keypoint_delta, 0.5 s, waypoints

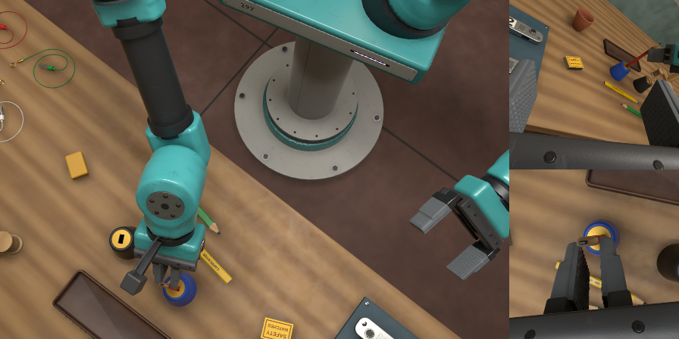R -134 821 54, -13 82 -55, -97 1 24, 14. L 277 753 88, -74 19 -65, -64 -48 60, 94. Camera 1755, 0 96 26, 100 0 0

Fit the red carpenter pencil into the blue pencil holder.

R500509500486500503513500497
